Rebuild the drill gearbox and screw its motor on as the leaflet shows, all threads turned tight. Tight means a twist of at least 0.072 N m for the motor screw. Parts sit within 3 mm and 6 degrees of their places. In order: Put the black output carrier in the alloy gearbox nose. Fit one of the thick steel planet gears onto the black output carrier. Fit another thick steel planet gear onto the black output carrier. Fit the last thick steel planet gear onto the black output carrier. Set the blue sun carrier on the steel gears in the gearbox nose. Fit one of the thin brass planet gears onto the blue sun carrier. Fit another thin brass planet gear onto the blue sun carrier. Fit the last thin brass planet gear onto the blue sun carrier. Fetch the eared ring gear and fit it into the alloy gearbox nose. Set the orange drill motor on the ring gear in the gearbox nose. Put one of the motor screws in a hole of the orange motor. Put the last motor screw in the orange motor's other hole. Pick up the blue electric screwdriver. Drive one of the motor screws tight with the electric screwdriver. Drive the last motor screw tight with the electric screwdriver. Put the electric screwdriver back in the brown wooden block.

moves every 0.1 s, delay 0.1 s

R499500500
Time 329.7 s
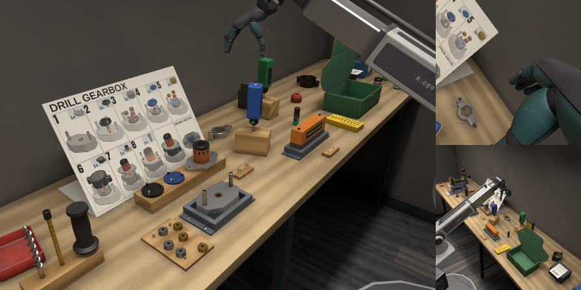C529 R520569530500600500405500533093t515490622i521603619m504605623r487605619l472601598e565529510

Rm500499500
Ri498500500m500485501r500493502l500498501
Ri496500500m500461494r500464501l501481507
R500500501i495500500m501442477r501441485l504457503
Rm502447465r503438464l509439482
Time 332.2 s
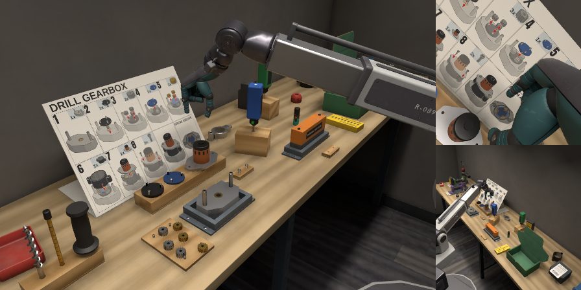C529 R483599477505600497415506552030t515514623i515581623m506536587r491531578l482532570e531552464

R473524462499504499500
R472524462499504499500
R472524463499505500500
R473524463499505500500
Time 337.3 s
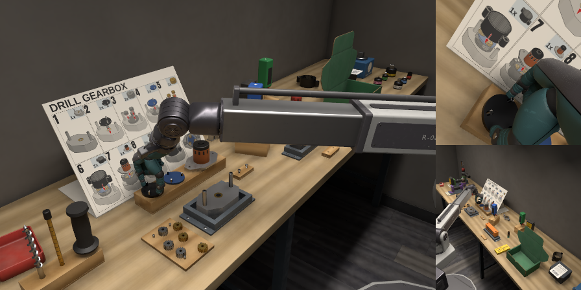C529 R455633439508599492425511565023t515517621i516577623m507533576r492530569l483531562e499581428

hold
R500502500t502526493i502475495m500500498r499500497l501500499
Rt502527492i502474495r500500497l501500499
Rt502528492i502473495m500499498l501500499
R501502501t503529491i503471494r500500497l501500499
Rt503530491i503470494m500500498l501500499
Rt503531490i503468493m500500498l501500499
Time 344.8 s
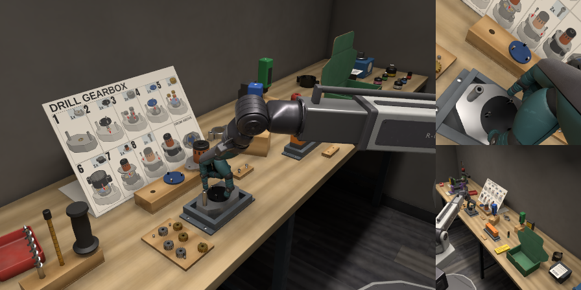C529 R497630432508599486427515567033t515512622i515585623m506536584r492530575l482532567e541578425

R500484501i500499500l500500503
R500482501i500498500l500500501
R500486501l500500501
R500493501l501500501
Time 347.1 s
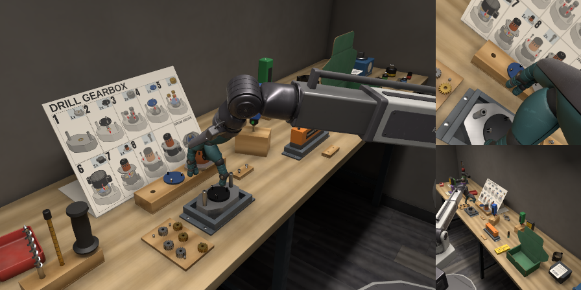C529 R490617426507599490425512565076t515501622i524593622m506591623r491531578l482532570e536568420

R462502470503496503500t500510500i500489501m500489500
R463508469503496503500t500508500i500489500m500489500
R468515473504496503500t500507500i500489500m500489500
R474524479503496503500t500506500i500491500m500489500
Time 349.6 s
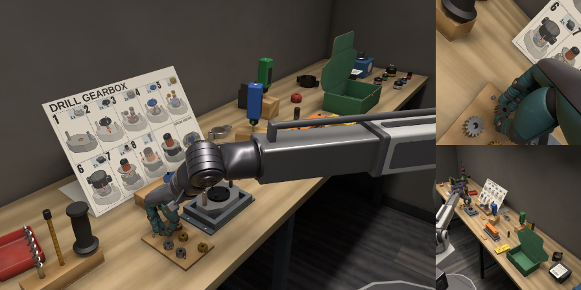C529 R467640407501600500417500556013t516533622i523562623m506560623r491531577l482532569e516589400

Rt500508497r500499496l502500496
Rr500499496l502500496
Rr500499496l501499496
R500498501r500499496l501499496
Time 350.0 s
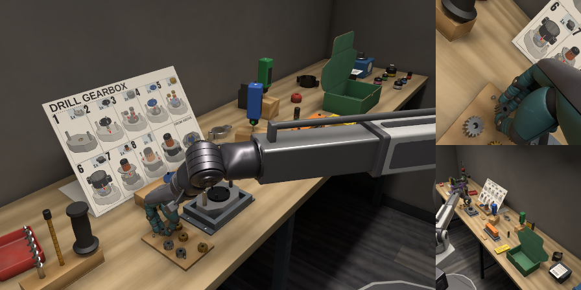C529 R467640407501600500417500556013t516534621i523562622m506560623r491530573l483531564e516589400

R500495501
R500488501500498500500t500507498r500499496l500500497
R501479502500497500500
R505470504500495501500r500499496
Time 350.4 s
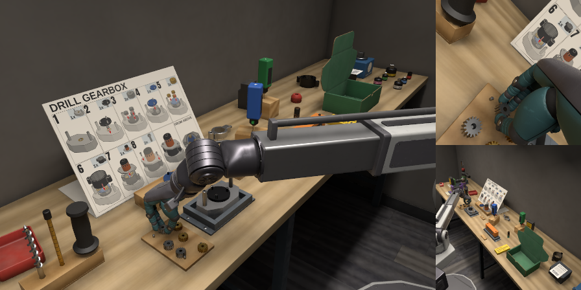C529 R467637407500600500417500555013t516534621i523562622m506560623r492529570l484530560e516587400

R510462507500492501500r500500496l500501499
R517462513500491500500
R525467519500490500500
R533476524500490501500t500509497i499496499m500495498r500500497l501500500
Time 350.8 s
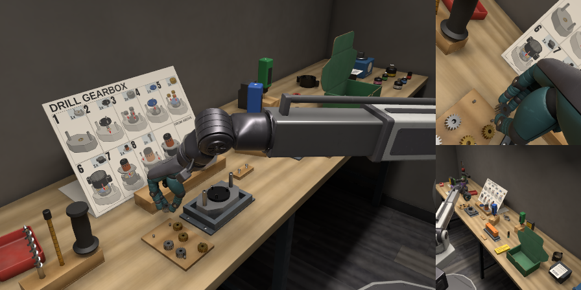C529 R472621411500600501410499545013t516533621i523562622m506560623r492528566l483531557e525572408

R538485527501490501500t500510497m500494498
R539494528501490500500t500511496i499495499
R539500528500490500500m499493497r500501498
R537504527500491500500t500511496
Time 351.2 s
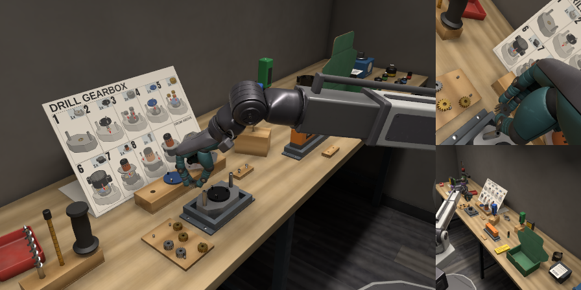C529 R487615421498600501405498532012t516534621i523562622m507560623r492528565l483531556e539570417

R533508525501492500500
R526513520501493500500
R519516515500494500500
R512516510500496499500
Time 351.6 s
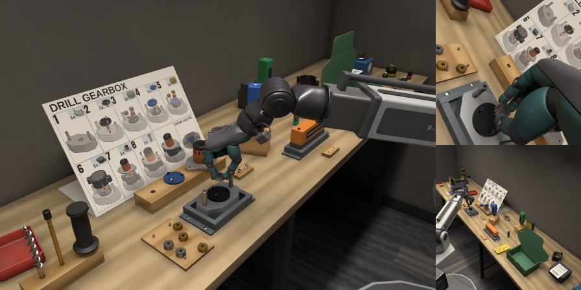C529 R501619430497600502402497520012t516534621i523562622m506560623r492529564l483531556e555573429

R506515505500498499500
R502510503500499500500
R500504502
hold
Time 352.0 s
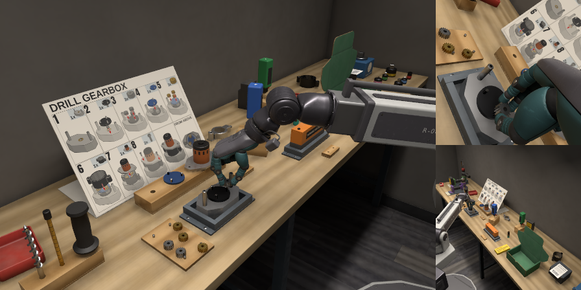C529 R505625433497600502401497515012t516534621i523562622m506560623r492529564l483531556e559578432

hold
hold
R499502501499500500500
R499504501498500500500
R500505501
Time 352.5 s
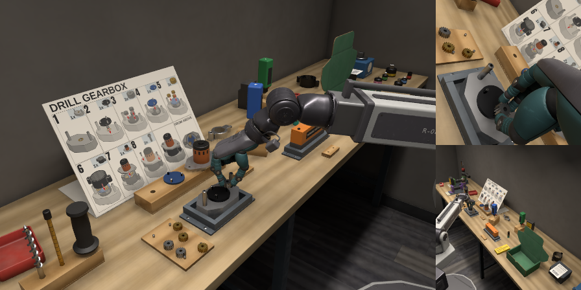C529 R504625433497600501401497515012t516534621i523562622m506560623r492529564l483531556e558579432

R500505501
R499506501
R499506501
R500505501t499510497i500494499
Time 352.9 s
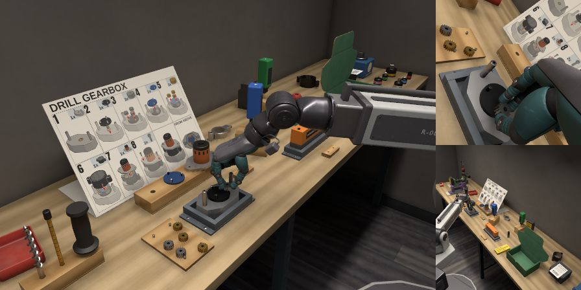C529 R504628433497600500401497515012t516534621i523562622m506560623r492529564l483531556e558581432

R500505501
R500504501
Rt499507498i499497499m500496498
Rt500508497m500495498
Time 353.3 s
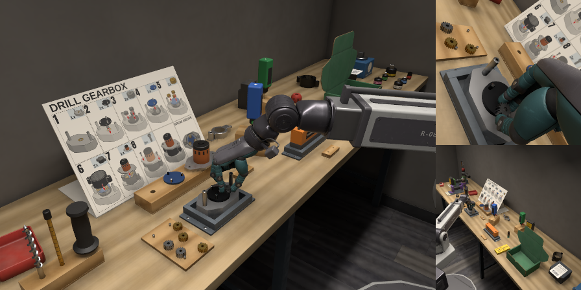C529 R504629433497600500401497515011t515534621i524560622m506560622r492529564l483531556e558582432

Rt500510497i499497499
Rt501511496i499496499m500494498
Ri499495499
hold
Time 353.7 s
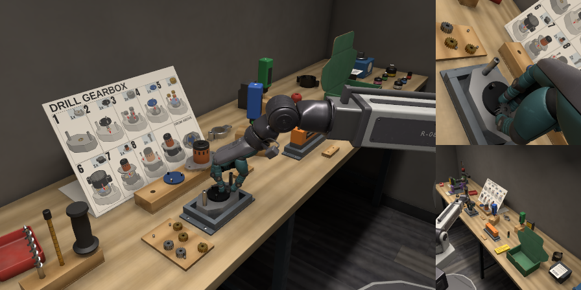C529 R504629433497600500401497515012t515534621i524561623m506560623r492529564l483531556e559582432

hold
hold
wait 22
Rt502510497i499494499
hold
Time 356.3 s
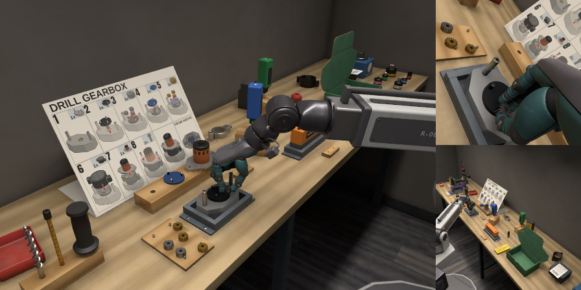C529 R504629433497600500401497515012t515534621i523561623m506560623r492529564l483531556e559582432

hold
hold
hold
hold
